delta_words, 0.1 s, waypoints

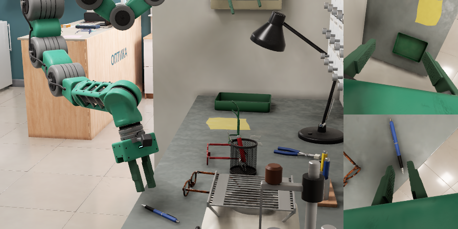R -67 553 1279, 25 93 -26, -72 0 -70, 28. L 311 167 2295, 22 92 -31, -96 27 13, 104. Camera 608, 0 27 96, 100 1 0

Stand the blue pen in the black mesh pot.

R right 5 down 28 near 2 tipaway 0 L right 0
